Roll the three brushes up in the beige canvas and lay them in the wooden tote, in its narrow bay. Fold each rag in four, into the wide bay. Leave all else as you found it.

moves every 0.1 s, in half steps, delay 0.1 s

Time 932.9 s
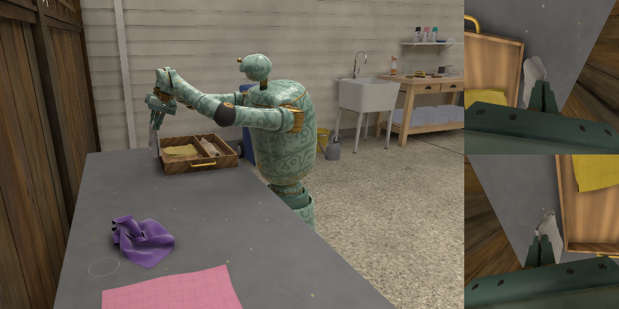C519 R408590614470594483589534532004e447576682 L417590588466594496411466468003e493566556

hold
hold
hold
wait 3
R502502501 L500502500
R500508500 L500508500
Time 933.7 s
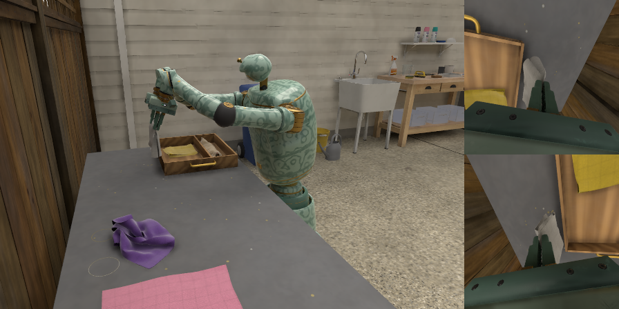C519 R408590614470594483589534532004e447576682 L417590588466594496411466468003e493567556

R499518497 L500518500
R499526497 L499524497
R497532497 L497532497
R496536499 L496536499499500502500
R501536498497500501500 L501536498
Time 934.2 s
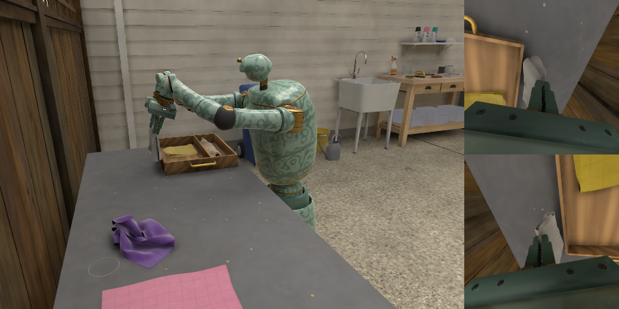C519 R407596613470594483589534532004e447581682 L416597587466594496411466468003e493571554

R506534500 L506534500
R516528504 L516528504499500502500
R523524507499500502500 L523524507
R533518510 L533518510499500502500
R538514512499500502500 L538514512499500502500
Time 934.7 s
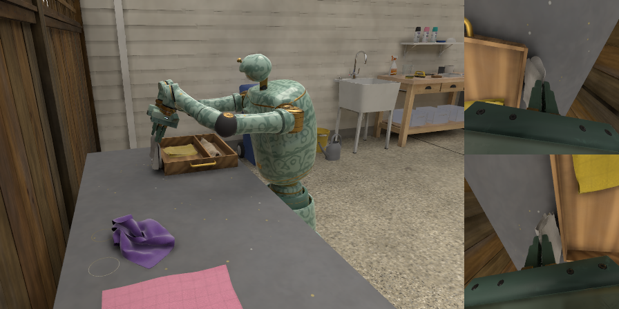C519 R410604614469593481588535531004e446587685 L419604588464593495412465469003e494576551

R540514513501500503500 L542514514499500502500
R540516513501500503500 L540516513499500502500
R538518512499500502500 L536518512499500504500
R536520513499500504500 L534520511
R534522511e502522518 L534522511499500504500
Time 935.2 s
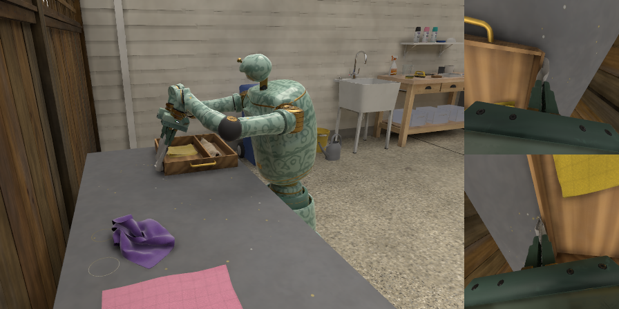C519 R419608617466592481587538530004e445590692 L428609591462592494413462469003e498578545

R531522509499500502500 L533522510
R531522509499500504500 L531522509499500504500
R532522512 L530522511
R532522512499500504500 L532522512499500504500
R531522509 L533522510
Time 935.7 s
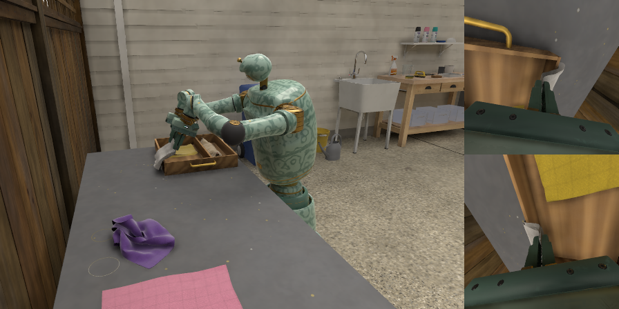C519 R427614620463591479586541530004e445595697 L436615594459591493414458470003e501581542

R529520509500500504500 L531522509499500504500
R529520509500500504500 L529520509
R527520508499500504500 L527518508499500504500
R524516509499500504500 L525516507499500504500
R522516508499500504500 L522516508499500504500
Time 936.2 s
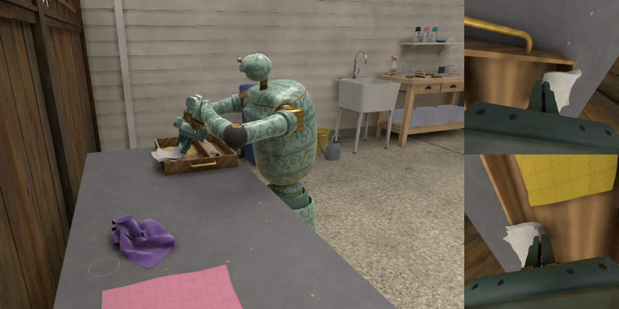C519 R435620623460589479584545529004e446598701 L444621597456589491416455470003e503583539

R522516508499500504500e504516506 L522516508499500504500
R523516507499500504500e503516503 L523514507500500504500
R523514507500500504500e502512505 L525516507500500504500
R523516507500500504500 L523516507499500504500
R522514508499500504500 L521514508499500504500
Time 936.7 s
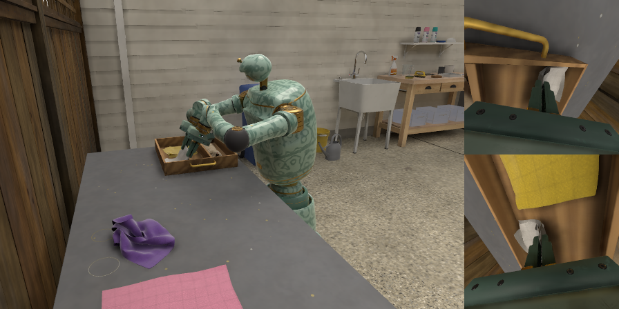C519 R440625625457587477583548529004e446602702 L450625599452587491417452471003e504586538

R521516508 L519514507499500504500
R517516506499500502500 L519516505
R515516506 L518516504
R515514506499500502500 L515514506499500502500
R515514506 L513514505e502516501
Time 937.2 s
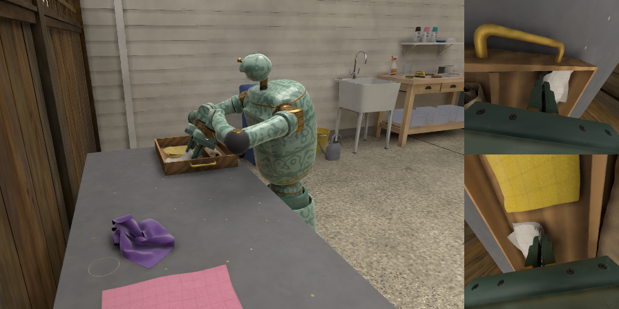C519 R445629626455586477582550528004e447605704 L454629600450586490419450471003e504588538

R512512502 L511512504
R508508501501500503500 L509508504
R506504502 L506504502
hold
R502500501 L502500501
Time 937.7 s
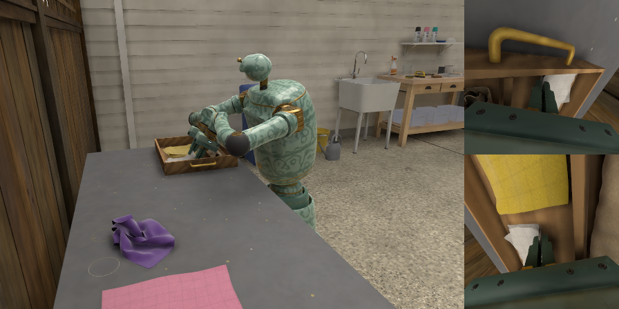C519 R448632627454585477581552528004e448606704 L457632601450586490419449472003e505591538

L502498501499500502500
hold
hold
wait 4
R502498501 L503500499
R504500501
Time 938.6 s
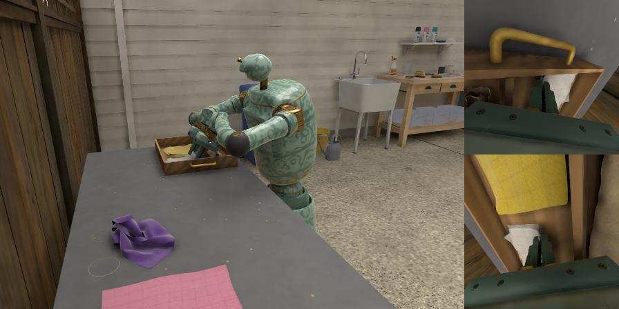C519 R448632627454586477581551528004e448606704 L457632601449585489419448472003e505591538

R506500502 L506500500
R507500503 L507500503
R509498504500498500500 L507500503
R509498504 L507500503
L508498501
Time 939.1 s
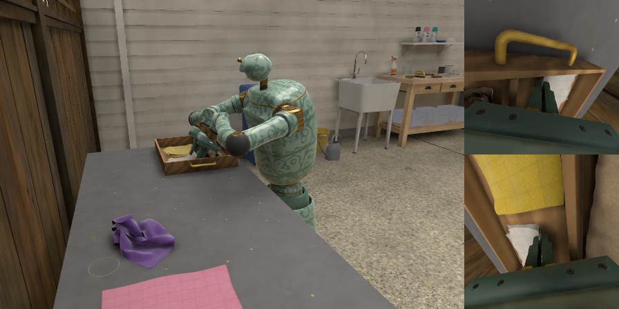C519 R449632628454586477581551529004e448606704 L458633602449585489419448472003e505591538

R504500501
hold
L502500501501500498500
hold
hold
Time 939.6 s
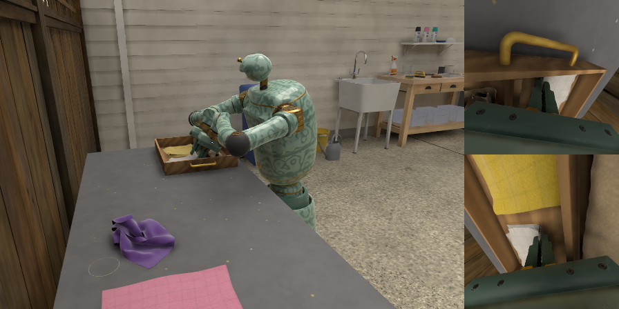C519 R450632628454586476581551529004e448606705 L459633602449586490419449472003e505590538

R502498501500500500510 L500498500500500500510
R502498501500500500505 L500498500499500502505
hold
L502500501
hold
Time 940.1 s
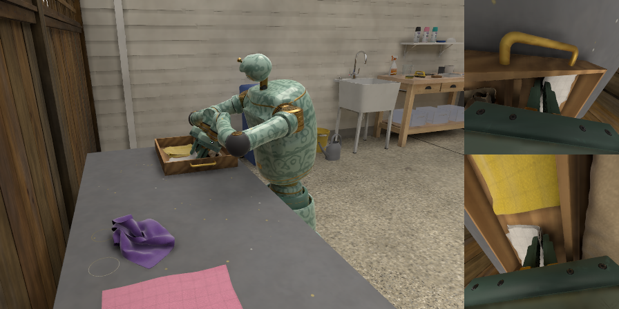C519 R450632628454586476581551529008e448606705 L459633602449585489419448472007e505590538

hold
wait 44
R500500500499500502507 L502498501500500500508
hold
hold
R502498501
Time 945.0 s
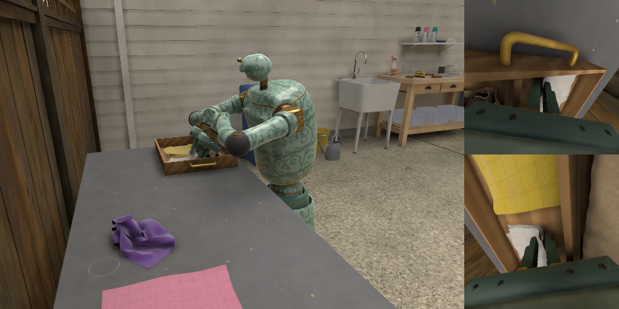C519 R450632628453585476581552529015e448606705 L459633602449585489419448472007e505590538

hold
hold
R500498500500500500507 L500500500500500500507
hold
hold
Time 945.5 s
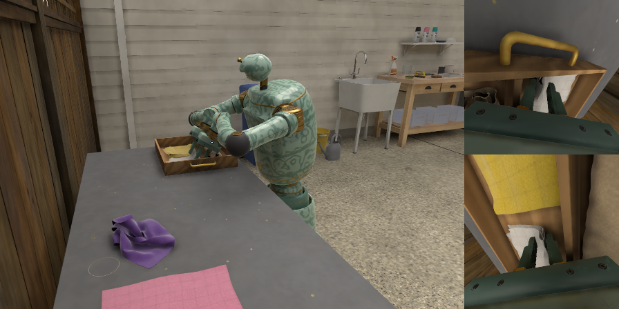C519 R450632628454585476581552529022e448606705 L459633602449585490419448472022e505590538

R502500501 L502498501
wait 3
R502496501 L502496501
R502492501501500498500 L502492501501500498500
R504486501 L504486501
R504480501501500498500 L504480501501500498500
R506474502501500498500 L506474502501500498500
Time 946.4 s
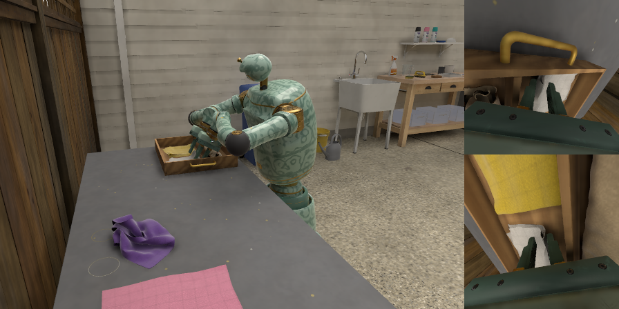C519 R450631628454586476581551529022e447604705 L459631602450586490419449472022e505589538

R506470500500500496500 L506472502
R504468501 L506470500501500496500
R501466503501502496503e493472497 L503466499501500496503
R496460505502502494500 L500460494502500494500
R493454508503500493503 L498454489503500493500
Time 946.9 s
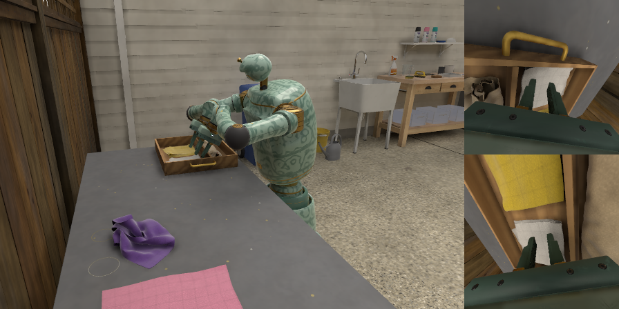C519 R451623629456587477582549529023e445597704 L460624602452587491418451471025e504583537

R486448510504500491500 L494448483504500491500
R481444512504500489503 L491444479502500490504
R478440513502500488500 L491442478502500488500e510468491
R478440513502500490500 L491442478504500489500
R481444512504500491500 L491446478504500491500
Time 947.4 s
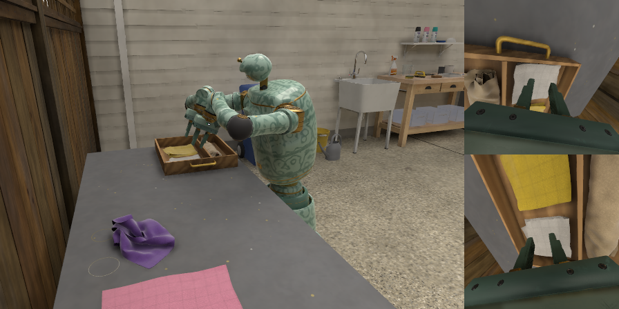C519 R447610631464591480586540530029e444585706 L459611598459591493414459470029e507573535

R484452509503500493503 L492452482503500493503
R489466507502500494500e501480503 L496466488500500494500
R492480505501500496500e500492500 L498478493
R497490503 L500490496
L501496498500500500500
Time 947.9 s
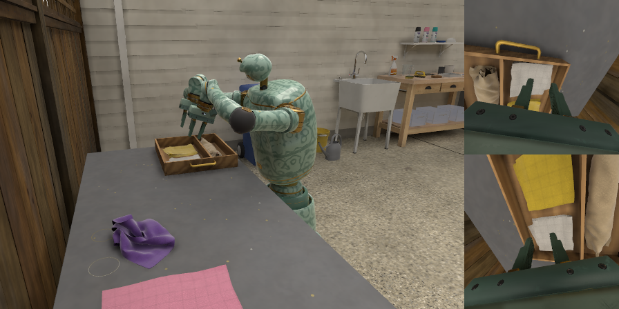C519 R443599633470594482589534531032e443577708 L457600593466594496411466469032e509567534

L500498500
hold
hold
B500503500
L502500501 B500510500
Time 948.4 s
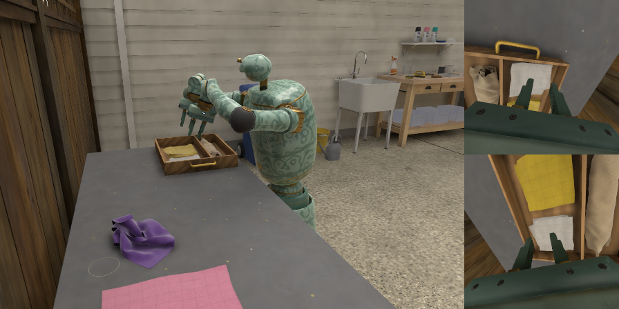C519 R443599633470594482589534531032e443577708 L457600593466594496411466469032e509567534

B501517500
B501525500
B501532500
B501538500
B502544500
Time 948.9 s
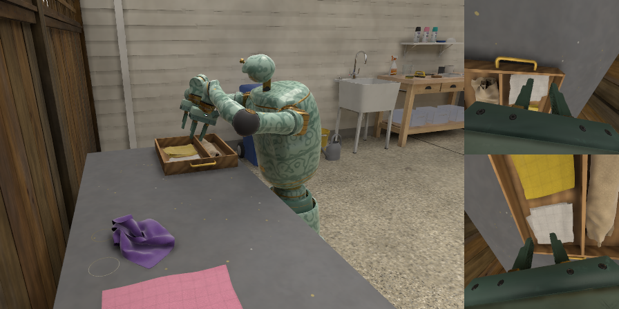C519 R447599620470594482589534531032e448577694 L461600580466594495411466469032e513567521

B502550500
B502556499
B502561499
B503565500
B503567500
